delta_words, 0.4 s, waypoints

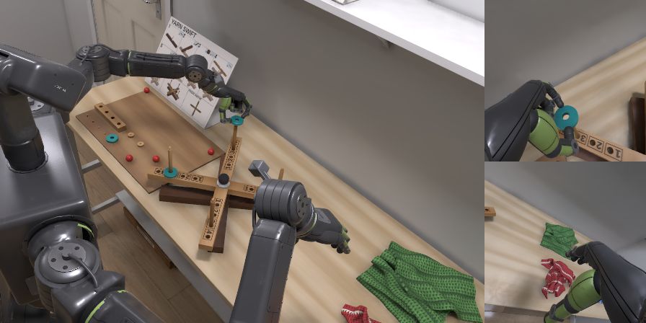R 188 657 481, 0 100 0, 89 0 45, 96, tips 15 -12 123, 21 106 124, 4 106 125, -13 107 122, -28 104 102. L 58 820 1083, 21 93 -30, -84 1 -54, 22, tips 17 -21 107, 17 -72 108, 6 -45 63, -10 -42 56, -22 -41 51. Base. Camera 1023, 6 67 74, 100 -9 0

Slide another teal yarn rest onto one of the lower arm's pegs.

R right 0 L down 10 tipaway 1 close 15t500495499i500505499m500500500r500500500l500500500 B500500500
